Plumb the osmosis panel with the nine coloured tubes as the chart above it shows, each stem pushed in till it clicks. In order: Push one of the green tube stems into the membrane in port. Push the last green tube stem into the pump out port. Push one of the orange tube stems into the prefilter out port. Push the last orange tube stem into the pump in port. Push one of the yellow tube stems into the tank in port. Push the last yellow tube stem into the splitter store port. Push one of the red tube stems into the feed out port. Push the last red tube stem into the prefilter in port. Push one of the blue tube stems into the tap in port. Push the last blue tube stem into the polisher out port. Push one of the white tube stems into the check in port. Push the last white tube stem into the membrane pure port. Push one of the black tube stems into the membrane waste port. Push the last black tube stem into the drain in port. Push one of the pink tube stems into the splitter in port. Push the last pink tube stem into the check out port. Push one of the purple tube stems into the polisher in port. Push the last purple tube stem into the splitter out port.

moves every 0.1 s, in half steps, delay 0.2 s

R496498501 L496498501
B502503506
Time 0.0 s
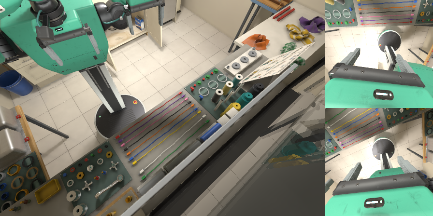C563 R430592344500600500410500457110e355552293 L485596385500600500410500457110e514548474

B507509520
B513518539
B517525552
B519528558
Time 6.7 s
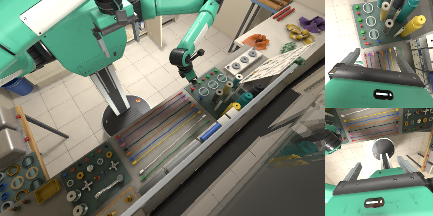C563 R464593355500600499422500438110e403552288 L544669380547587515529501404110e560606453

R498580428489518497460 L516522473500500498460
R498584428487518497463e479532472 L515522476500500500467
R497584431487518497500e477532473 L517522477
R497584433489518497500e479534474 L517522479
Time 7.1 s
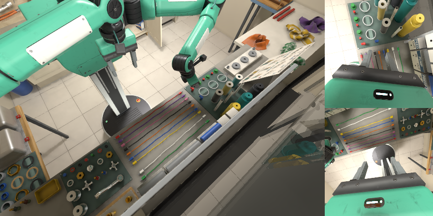C563 R465609341501600492415497448070e399559282 L547674375547587515529501404032e561607450

R499584430489520497500 L515522478500498498500
R498582426487520497500 L515524476
R498582428487518497500 L516524475
R498584428488518495500 L516522475
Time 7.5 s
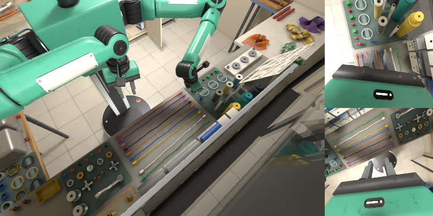C563 R465628326501599483408495461033e394566276 L551679370547587515530501405029e561609446

R499584430488518495500 L515520478
R497582431489518497500 L515522478
R499582430487518497500e497538486 L516522475
R498582428487518497500e497536488 L516522475
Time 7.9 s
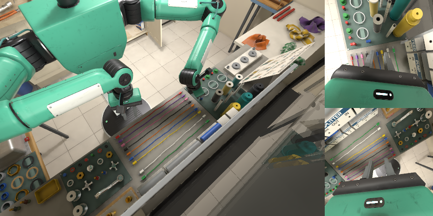C563 R465646310501597475404494474033e392575272 L556685365547587515530501405029e561612441

R498582428487518497500 L517522477
R499582430488518495500 L515522478500498500500
R499582430488518495500 L515522478
R499582430489518497500 L515520478
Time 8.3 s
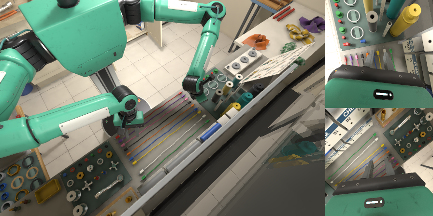C563 R465664295498594466401494488033e391583269 L560690360547587515530501405029e561614437

R501582430489518497500 L517522477500500498500
R501582430487518497500 L517522477
R501580432486518495500 L517524477
R502582434488518495500 L517526477
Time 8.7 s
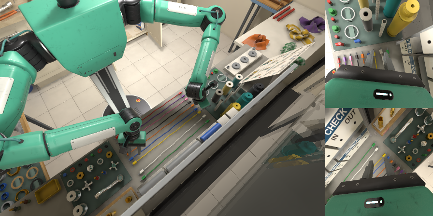C563 R466682279495591459400496502033e391594267 L564695355547587516531501405029e560616432

R503586437491516496500e519552503 L515534476
R505590447491512498500 L517552477
R511592460493508498500 L517570477
R515594471 L517582477498498499500
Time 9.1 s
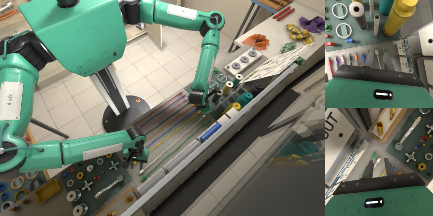C563 R466701265491588453401499515033e394605267 L568702349548587516531501405029e559619427

R517586479498502499500 L515582478
R513566484 L512566483
R508544492 L507546488
R503520495500500498500 L501522496
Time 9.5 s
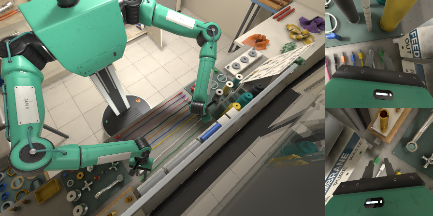C563 R470720258490587451402499519033e401618270 L572720345548586516532500405029e556628419

hold
hold
L498496500
hold
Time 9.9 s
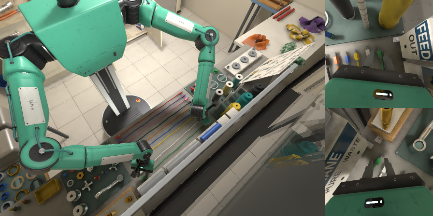C563 R471725257490586451402500519033e402622271 L572725344548586516531500405029e555631416

hold
L500496500
R497496503
hold
L498498500
hold
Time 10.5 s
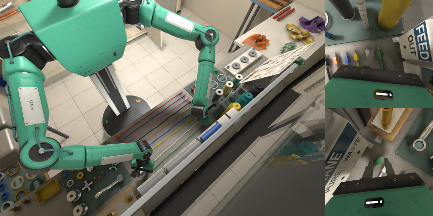C563 R471724257491587451402500519033e402622271 L573724343548586516531500405029e555631416

hold
R492506517500502500500
R487516530
R488524528500502500500
R492526517
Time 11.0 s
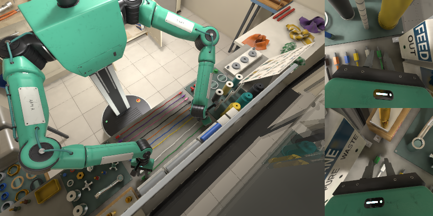C563 R470725260490587451402500519033e402622271 L573724343548586516531500405029e555631416

R492520510
R490510511
R489502513
R487498514
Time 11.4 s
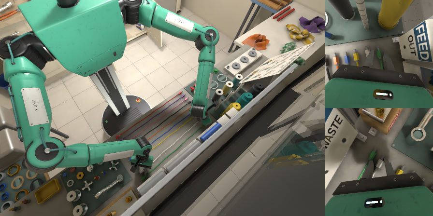C563 R468730263490586451402500520033e403626272 L573724343548586516531500405029e555631416

R490486509
R496478501
R508476482
R516482465
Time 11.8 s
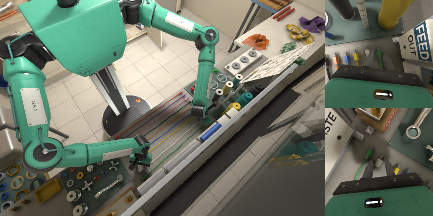C563 R467729265490586451402500520033e402625272 L573724343548586516531500405029e555631416

R522488455
R520494458
R512496472
hold
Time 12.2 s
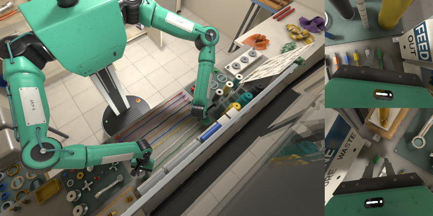C563 R470726257490587451402500520033e403623272 L573724343548586516531500405029e555631416

R498498500
hold
R498500500500500500506
R498510500
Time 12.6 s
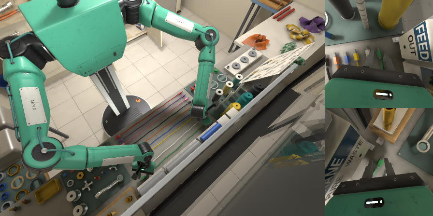C563 R472726255490587451402500520033e403624272 L573724343548586516531500405029e555631416

R497522503
R497524503
R498518500500500498500
R498510500
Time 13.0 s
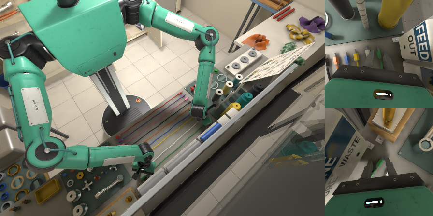C563 R471729255490587451402500520039e404625273 L573724343548586516531500405029e555631416

hold
hold
R499498502500500500461
hold
R498498500
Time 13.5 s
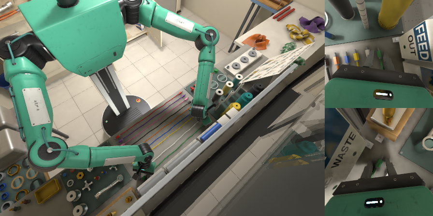C563 R472731255490587451402500520039e404627273 L573724343548586516531500405029e555631416

hold
hold
hold
hold
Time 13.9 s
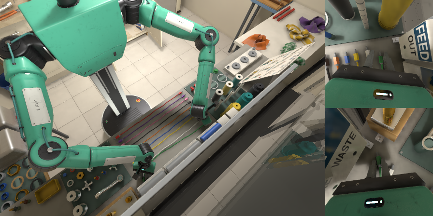C563 R472731255490587451402500520015e404627273 L573724343548586516531500405029e555631416

hold
L491508490500506500503
L484520477500512500500
L482528476500512500500
L487528483500508500500
L492526492e490512478
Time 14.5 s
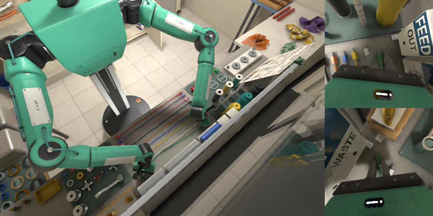C563 R472731255490587451402500520015e404627273 L571727341548587514527500404032e554633414

L496520499
L498508500500500500500
hold
L498498500
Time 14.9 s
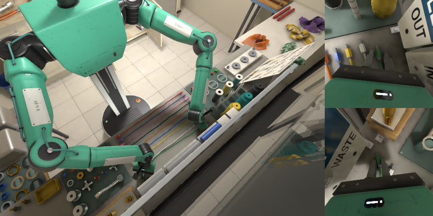C563 R472731255490587451402500520015e404627273 L570733338549587512524500403032e552635411

hold
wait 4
L498498500500500500468
hold
hold
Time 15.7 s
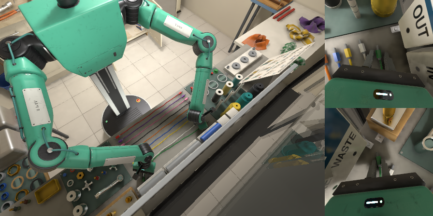C563 R472731255490587451402500520015e404627273 L570733338548587512524500403032e552635411

hold
hold
hold
R494484508e501486498 L493478506
R489466515 L488458511
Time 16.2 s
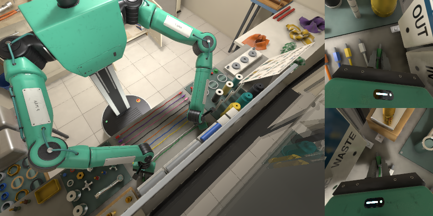C563 R472731255490587451402500520015e404627273 L570733338548587512524500403015e552635410

R484452525500498500500 L482444519500502500500
R476448535500496500500 L475440525500504500500
R468444545500494500500 L470438528500508500500
R462442553500490500500 L467438531502514500500
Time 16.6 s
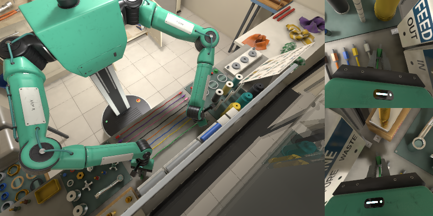C563 R469724259491587451402500519015e402622271 L567725341548587511523500403015e554631414

R468434551500484500500 L468430527502522500500
R480426542498480500500 L468424518500526502500
R496422534500476502500 L471424507500532502500
R509428529500474502500 L472430497502536501500
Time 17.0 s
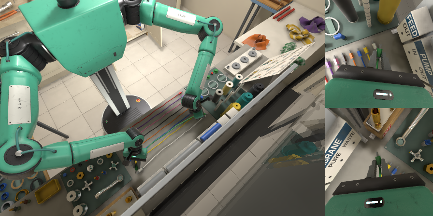C563 R463711270496586450400501510015e396613268 L560710346550587505510500401015e558624423

R524444523500472500500 L474444486502536501500
R532460521498472500500 L476458479500536502500
R538470521498472500500 L477470475500536502500
R541476523500472498500 L477474473500536502500
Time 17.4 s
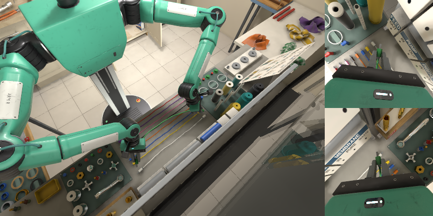C563 R467697275505586450400500490015e393603267 L555697345548587494485501401015e560616429

R541484523500472498500 L474484471500538502500e500482492
R541492523500474500500 L474494469500538502500e499488490
R545510524500472500500 L473512468500536502500
R548526525500472498500 L473532468500536502500
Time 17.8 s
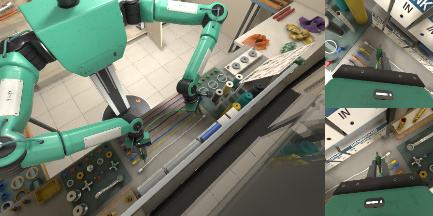C563 R476693280516586451405500470015e397599268 L550693339543588481458501409015e560612430

R548540525500472498500 L473546466500536502500
R549544523500474500500 L477552465499534502500
R545544514500478500500e537528515 L485550465498530500500
R539542500500482498500e531526515 L496546466500524500500e498514484
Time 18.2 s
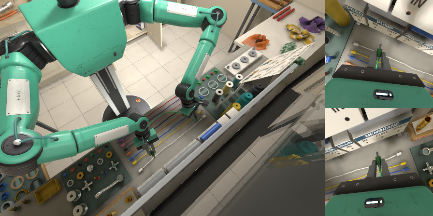C563 R486700285525586455413500451015e404603271 L545701331536589471436501423015e560614426

R533538485500488498500 L508538465500516500500
R529534474500492500500 L516534465500508500500
R522524472 L519526470500504500500
R513518478500498498500 L515518478500504500500
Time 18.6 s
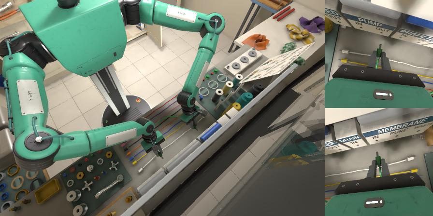C563 R495709284530586458419500442015e410608274 L545711324530589466425501434015e558618421

R506508490 L506508490
L500500498
hold
hold
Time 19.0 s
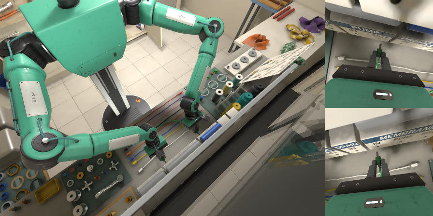C563 R498713280531585458420500440015e411612274 L548715320529589465423500436015e557621417

hold
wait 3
R498494492500500502500 L504494501
R498492482 L512492499498502500500
R499494482 L514492497
